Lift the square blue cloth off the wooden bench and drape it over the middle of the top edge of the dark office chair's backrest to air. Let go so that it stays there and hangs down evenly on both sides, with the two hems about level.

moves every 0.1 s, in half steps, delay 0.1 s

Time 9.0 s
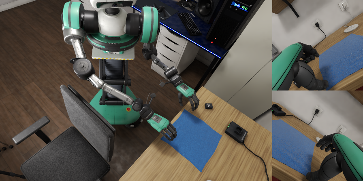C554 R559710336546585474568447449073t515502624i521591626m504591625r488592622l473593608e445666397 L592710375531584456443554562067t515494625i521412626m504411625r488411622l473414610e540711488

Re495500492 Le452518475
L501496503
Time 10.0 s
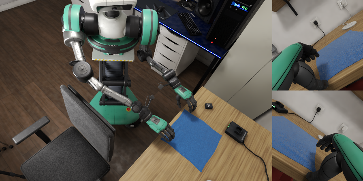C554 R558716337546585475568448449073t515502624i521591626m504591625r488591622l473593608e444670396 L591716376531584456443554562067t515494625i521412626m504411625r488411622l473414610e532714486

R495548508e506528513 L494554506e516490531
R498544503e511518512 L497548501e513492517
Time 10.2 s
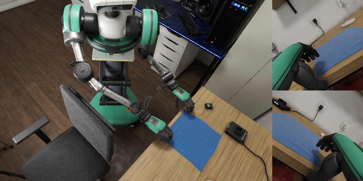C554 R557721338546586476569449449073t515502624i521591626m504591625r488591622l473593608e444673397 L590723377532584455443555561067t515494625i521412626m504411625r488411622l473414610e533713491

R503534499e518510513 L501536498e512496507
R504526498e519508512 L503526499e511498505
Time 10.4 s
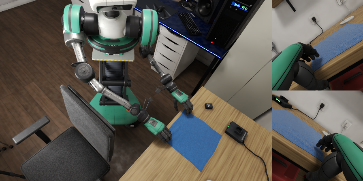C554 R557726338546586476569449449073t515502624i521591626m504591625r488591622l473593608e445675398 L590727377532583455443555561067t515494625i521412626m504411625r488411622l473414610e535712493

R504516498e515506510 L504518498e512498503
R501510498e510504506 L504512498e513498501
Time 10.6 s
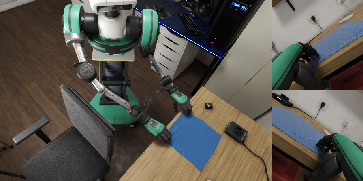C554 R558728338546586476569449449073t515502624i521591626m504591625r488591622l473593608e447676400 L591730377532583455443555561067t515494625i521412626m504411625r488411622l473414610e536712494

Rm500499500e505502503 Le507498500
Ri500499500 L500504500502500501500m500501500
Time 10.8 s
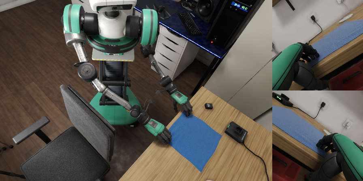C554 R558729338546585476569448449074t515502624i521591626m504592625r488591622l473593608e448676400 L591730377532583455443555561068t515494625i521412625m504411625r488411622l473414610e537711494

hold
Rm500497501 Lm500502500
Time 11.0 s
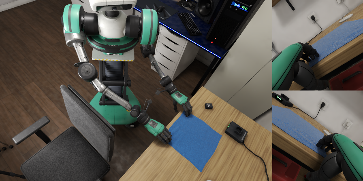C554 R558729338546585476569448449074t515502624i521591625m504592625r488591622l473593608e448677401 L591731377532583455443555561068t515494625i521412625m504410625r488411622l473414610e537711494

hold
L501506498m500503501e508500503
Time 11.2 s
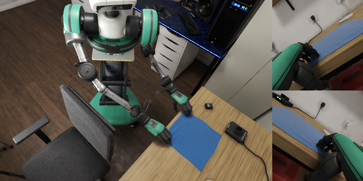C554 R558729338547585476569448449074t515502624i521591625m504592625r488591622l473593608e448677401 L591731377532583455443555561068t515494625i521411625m504410625r488411622l473414610e537711494

R500504500m500497500 L501508498i500501500e511498502
Le508498503
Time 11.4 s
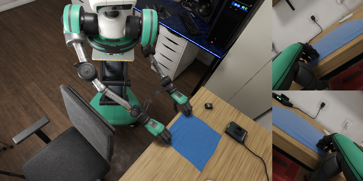C554 R558728338547585476569448449074t515502624i521591626m504592625r488591622l473593608e448677401 L591731377533583455443555561068t515494625i521411625m504410625r488411622l473414610e538711494

Rm500496500 Lm500504500
hold
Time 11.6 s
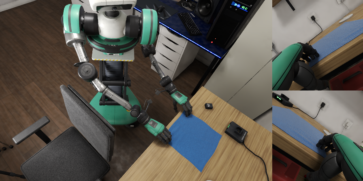C554 R558728338546585476569448449074t515502624i521591626m504592625r488591622l473593608e448677401 L591731377533583455443555561068t515494625i521412625m504410625r488411622l473414610e538711495

Lm500505500
Rt500505500i500496500m500494500r500496500l500496501 Lt500497500i500505500m500501500r500504500l499500499
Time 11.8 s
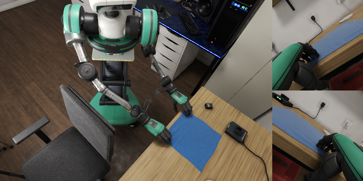C554 R558728338546585476569448449073t515502624i521591626m504592625r488591622l473593608e448677401 L591731377533583455443555561068t515494625i521412625m504410625r488411622l473414610e539711495

R497502501m500495500r500495500 L500504500r500505500l499501499e512498503
R496502502t500505500i500495500r500495500l500495501 L500502500i500505500m500500501r500505500l499500499e520496506
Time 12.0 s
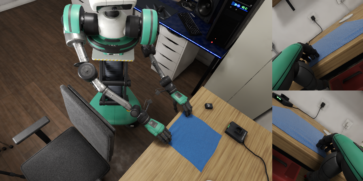C554 R558728338547585476569448449070t515505624i521589625m504591625r488589622l473590609e448677401 L591731376533583455443555561067t515493625i521413625m504410625r488413622l473415610e539711495

R496502502t500505500i500495500m500501500r500495500l500494500 L499502502t500497499i500505500r500505500l499498499e519494507
R496500502t500505500i500495500r500495500 L496500502t500497500i500505500r500505500l499497498e516494508
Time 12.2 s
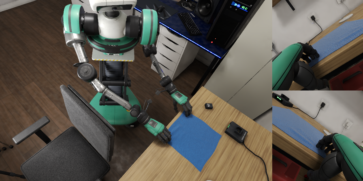C554 R558728338546585476569448449066t515508624i521588625m504590625r488586622l473587609e447677400 L591730376532583455443555561065t515491625i521414625m504410625r488414622l473418611e540711495

R496498502t500504500i500495500r500495500l500496500 L495500504t500496500i500505500r500505500l499496498e516494508
R495498504t500504500i500495500r500495500l500495500 L495500504t500495500i500505500m500500499r500505500l499492498e516494508
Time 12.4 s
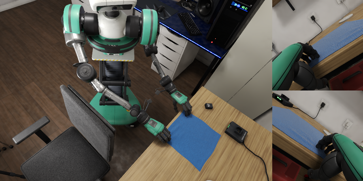C554 R557728338546585476569448449062t515511624i521586625m504591625r488584622l473583609e447677400 L590730377532583455443555561061t515489624i521415625m504410626r488416622l473418611e542710496

Rt500504500i500495500r500495500l500495500 L496500502i500505500r500505500e516494508
R498498503t500504500i500495500r500495500l500495500 L496498502t500496500i500505500r500505500e517492506
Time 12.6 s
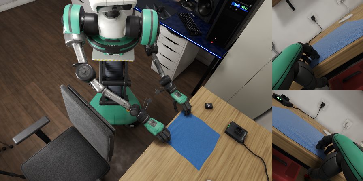C554 R557728339546585476569448449059t515513624i521584625m504591625r488582622l473580609e446678400 L590730377532583455443555561058t515486624i521417625m504410625r488418622l473414610e544709497

R498498503t500504500i500495500r500495500l500495500 L496498502t500496500i500505500r500505500e517492506
R498498503t500503500i500495500r500495500l500495500 Li500505500r500505500e517492506
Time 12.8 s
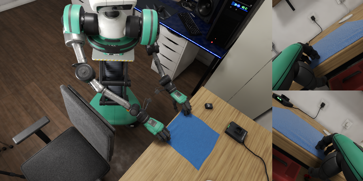C554 R557727339546585476569449449056t515515624i521581625m504591625r488579622l473577609e445678400 L589729377532583455443555561054t516484624i521419625m504410625r488420622l472410609e545709498

R498498503t500503500i500495500r500495500l500495500e494504499 L496498502t499497500i500505500r500505500e518494504
R498498503t500503500i500495500r500495500l500495500e493506500 L496498502t499497500i500505500r500505500e516494505
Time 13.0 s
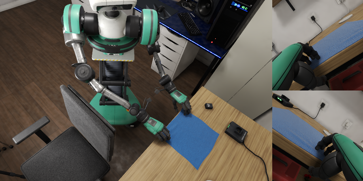C554 R556727339546585476569449449053t515517624i521579625m504591625r488577622l473574609e444678400 L589729378532583455443555561051t516482624i521421625m504410625r488422622l472410609e547708498

R498498503t500503500i500495500r500495500l500495500e494504499 L496498502t500497500i500505500r500505500
R498498503t499503500i500495500r500495500l500495500e494502499 Lt500497500i500505500r500506500
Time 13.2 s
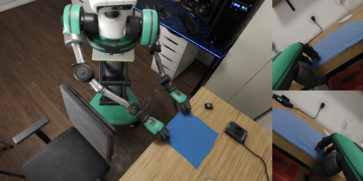C554 R556727340546586476569449449050t516519624i521576625m504591625r488575622l473570609e444679400 L589729378532583455443555561049t515480624i521424625m504410625r488424622l472410609e549707499

R498498503t499504500i500495500r500494500l500495500e494502499 L496498502t500497500i500505500r500506500
R498498503i500494500r500494500l500495500e494502499 L496498502t500497500i500506500r500506499
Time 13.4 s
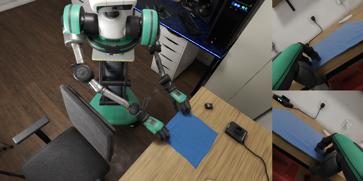C554 R556726340546585476569449449047t515521624i521574626m504591625r488572622l473567609e443679400 L589728378532583455443555561046t515479624i521426626m504410625r488426622l472410609e549707499

R497498505502498501500t500504500i500494500r500494500l500495500e493502500 L496498502t500497500i500506500r500506499
R495498504t500504500i500494500r500494499l500495500e493502500 L495498504t500497500i500506500r500506500
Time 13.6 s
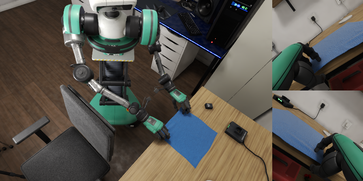C554 R556726340546585476569449449044t515522624i521571626m504591625r488570622l473565609e442679399 L588728378532584455443555561043t515477624i521428626m504410625r488428622l472410609e549707499

R495498504t500504500i500494500r500493499l500495500e493502500 L495498504t500497500i500507500r500505500
R495498504t500504500i500493500r500494499l500495500e493504500 L495498504t500497500i500507500r500506500
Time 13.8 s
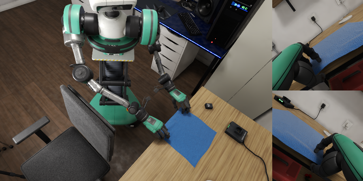C554 R555725341546586477569449449040t515525624i521569626m504591625r488568622l473562609e441679399 L588728379532584456443555561040t515476625i521431626m504410625r487431622l472410609e549707500

Rt500504500i500493499r500495500l500495500e493504500 L496496502t500497500i500508499r500506499
R498500503t500504500i500492499r500495500l500495500 L496496502t500497500i500509499r500506500
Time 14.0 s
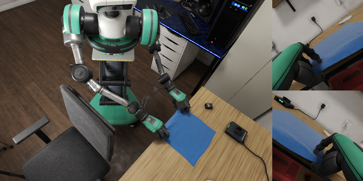C554 R555725341546586477569449449035t515528625i521565626m504591625r487563621l473558609e441680400 L587727379532584455443555561036t515474625i521434626m504410625r487435622l472410609e548706500

R497498505t500504500i500492499r500495500l500495500 L496496502t500496500i500508499r500506500
R494498506t500504500r500494500l500495500 L495496504i500507500r500505500
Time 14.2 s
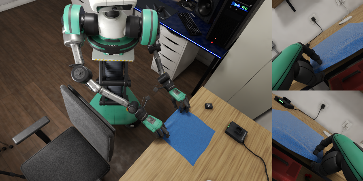C554 R555725342546586477569449449031t515530625i521562626m504591625r487561622l473555609e440680399 L587727379532584455443555561032t515472625i521439626m504410625r487438622l472410609e548707500

R495498504t500504500i500493500r500495500l500495500 Lt500497500i500507500r500506500
R496496502t500504500i500494500r500494500 L497498501t500497500i499507500r500506500
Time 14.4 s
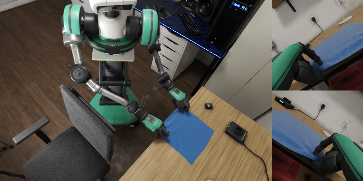C554 R554724342546586477569449449027t515532625i521558626m504591625r487558622l472551609e439681399 L586726380532584456443555561029t515470625i522442626m504410625r487441622l472410609e548706501

R498498503t500504500i500493499r500494499 Lt500497500i499509499r500506500
Rt500505500i500492499r500494500 Lt500496500i500510498r500507499
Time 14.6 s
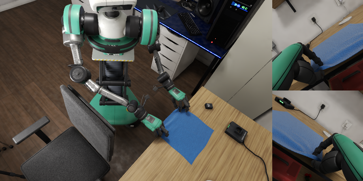C554 R553724343546586477569449449024t515535625i521556626m504591625r487554622l472549609e438681399 L586726380532584455443555561026t516468625i521444627m504410625r487445622l472410609e548706501

R500500500t500505500i500493499r500494500 L500502500t499496500r500507499
Rt500505500i500494499 Lt499496500i500503499r500503499
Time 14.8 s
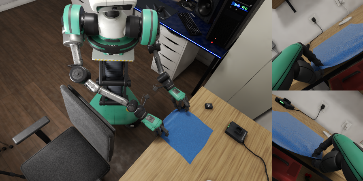C554 R553723343546586477569449449020t515537625i522552626m504591625r487552622l473549609e438681399 L586725380532583455443555561020t516466625i521452625m504410625r487446623l472410609e548706501

Rt500506499 Lt500495500
Rt500508499 L500502500t500495499
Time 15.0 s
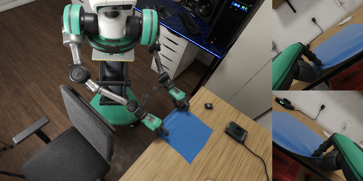C554 R553723343546586477569449449018t515538625i522550626m504591625r487550623l473549609e438681399 L586725380532583455443555561019t515465625i522451625m504410625r487447623l471410609e548706501

R498502499t500508499 Lt500494499
R499500497t500506498m500499500r501512499l499509501 L503500499t500493499
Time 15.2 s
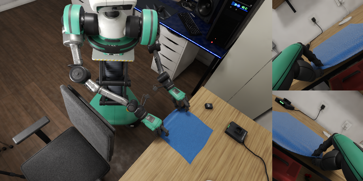C554 R554723343546586477570449449016t515540625i522551626m504591625r487550623l473549609e438681399 L586725380532584456443555561018t515464625i521451625m504410625r487447622l471410609e548706501

R501496498t501510496i498493497m500497500r501514499l500517500 L503496499
R504486498t501510496i498492497 L504488498t500495498m500501500r500496500
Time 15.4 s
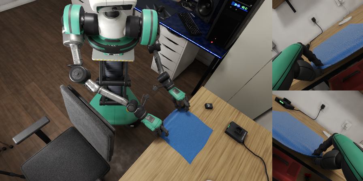C554 R553723343546586477570449449015t514541625i522551626m504591625r487555622l472554610e437681399 L586725380532584456443554561017t515463625i521450626m504410625r487448622l471410609e548706501

R505472496t502511496m500497500 L505472496t501488496i499507497m500503500r500489499e503502492
R506462494t502512496i499491497 L505460496t502481493i498511496m500505500e506502490
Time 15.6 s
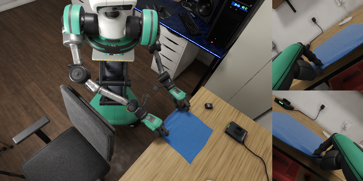C554 R554722343546586477570449449014t514541625i521551626m504589625r488562622l472563610e438680399 L586724380532584456443554561017t515462625i522450626m504410625r487448622l471410609e549706501

R506454494t503513496 L505454496t503477491i498513495m500506500l501501500
R505460496t503514495i499490496m500499500r500499499 L506460494
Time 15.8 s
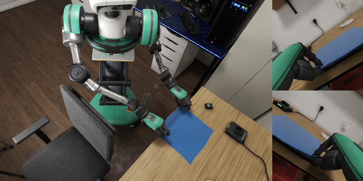C554 R554717342546586477570449449012t513542624i521551626m504588625r488564622l473566609e438678397 L587719379532584456443554561013t514459624i521449626m504414625r487438621l472410609e549706500

R502476497t503515494i499489496m500498500 L502478497t504479492i499515494m500503500r501502500
Rt503516494r500498499 Lr501502500l500501500
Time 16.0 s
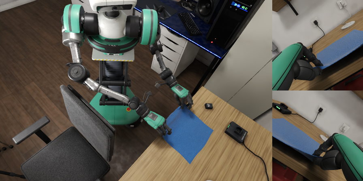C554 R555713341546586477570449449011t513543624i521551626m504587625r488563621l473566609e438675396 L588715378532584456443554561010t513459624i520449626m504417625r487437621l472411609e552706498

Rt503516494i498488496r500499500 L500498500l500502500
R500500500t504517493i498487495m500498500l500499500 Lm500501500r500501500
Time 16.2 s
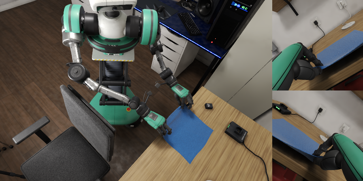C554 R555713341546586477570449449009t513544624i522551626m504586625r488562621l473566609e438675396 L587715378532584456443554561010t513458624i521449626m504418625r488439621l472412609e552707498

Rt504518493 Ll500501500
Rt505519492i498485494r500499500 Lr500501500l500501500
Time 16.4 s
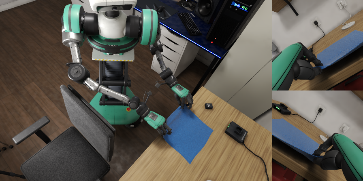C554 R555713341546586477570449449008t513545624i522551626m504585625r488562621l472565609e438675396 L588715378532584456443554561009t513458624i521449626m504418625r488440621l472413609e552707498

Rt505519492m500498499l500499500 Lr500501500l500502500
hold
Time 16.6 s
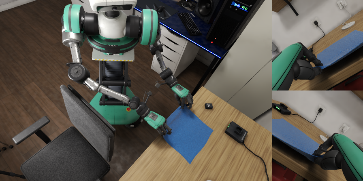C554 R555713341546586477570449449007t511546623i521551626m504584625r488561621l472565609e438675396 L588715378532584456443554561009t513458624i521449626m504418625r488440621l472414609e552707498

Rm500499500r500499500 Lr500501500
Rm500496501 Ll500501500
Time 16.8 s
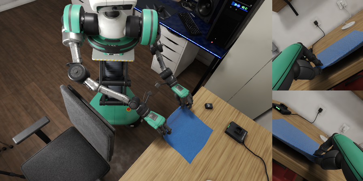C554 R555713341546586477570449449006t510546623i520551626m504583624r488561621l472564609e438675396 L588715378532584456443554561009t513458624i521449626m504418625r488441621l472415609e552707498

Rm499496502
Rm499496502 Ll500501500
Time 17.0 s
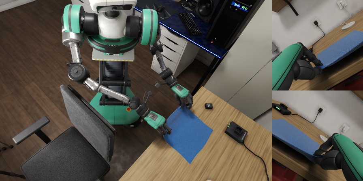C554 R555713341546586477570449449005t510546623i520551626m504581625r488560621l472564609e438675396 L588715378532584456443554561009t513458624i521449626m504418625r488441621l472416609e552707498

Rm499496502 Lr500499500l500501500
Rm500496501 Ll500501500
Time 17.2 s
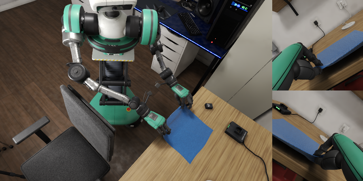C554 R555713341546586477570449449004t510546623i520551626m503579627r488560621l472564609e438675396 L588715378532584456443554561009t513458624i521449626m504418625r488441621l472416609e552707498

Rm500495501 Ll500501500
Rm500494500 Lr500501500l500501500
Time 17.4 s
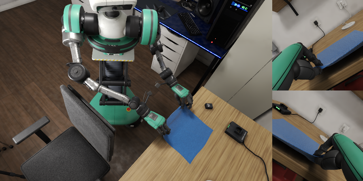C554 R555713341546586477570449449003t510546623i520551626m503577627r488560621l472564609e438675396 L588715378532584456443554561009t513458624i521449626m504418625r488440621l472417609e552707498

Rm500494500
Rm500494499 Ll500501500
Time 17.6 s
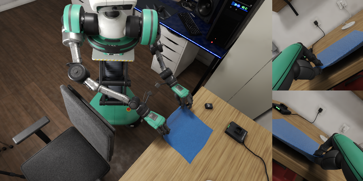C554 R555713341546586477570449449001t510546623i520551626m503573628r488560621l472564609e438675396 L588715378532584456443554561009t513458624i521449626m504418625r488440621l472418609e552707498

Rm500494499 Lr500499500
Rm500494499 Ll500501500
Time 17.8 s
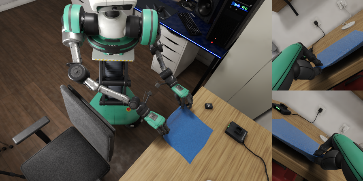C554 R555713341546586477570449449000t510546623i520551626m503568627r488560621l472564609e438675396 L588715378532584456443554561009t513458624i521449626m504418625r488441621l472418609e552707498

Rm501494499 Ll500501500
Rm501494499 Lr500501500
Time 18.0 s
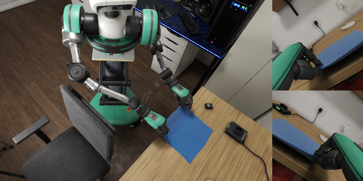C554 R555713341546586477570449449000t510546623i520551626m503564627r488560621l472564609e438675396 L588715378532584456443554561009t513458624i521449626m504418625r488440621l472419609e552707498

Rm500494499 Ll501501500
Rm500494499 Ll501502500e479508496
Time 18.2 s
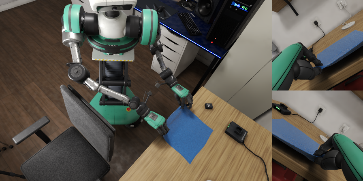C554 R555713341546586477570449449000t510546623i520551626m504561626r488560621l472564609e438675396 L588715378532584456443554561009t513458624i521449626m504418625r488441621l472419609e552707498

Rm500494498 Lr500499500e462516493
R497498501m501493498 L500498500500502500500l500501500e463514491
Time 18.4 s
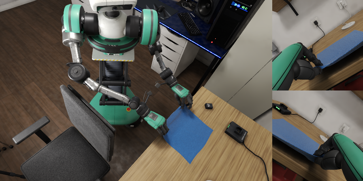C554 R555713341546586477570449449000t510546623i520551626m503560626r488560621l472564609e438675396 L588715378532584456442554561009t513458624i521449626m504418625r488441621l473420609e550707498

R489488498504502498500 L497488498501508503500l500501500e497502498
R481476500508502498500 L490474496500518507500r500501500e527492503
